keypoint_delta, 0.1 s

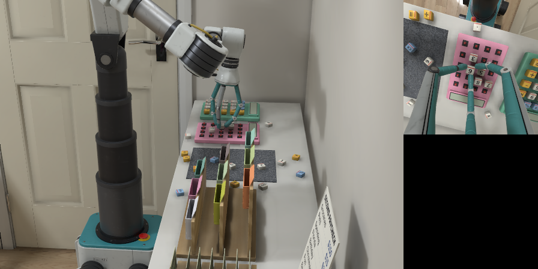R 63 801 1861, -13 99 -7, 34 11 93, 22, tips 0 -17 200, 15 10 200, -15 9 199. Base. Camera 853, 0 41 91, 100 0 0

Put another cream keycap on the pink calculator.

R500502500505502514495499487t500503499i496497499m502499500 B500500500
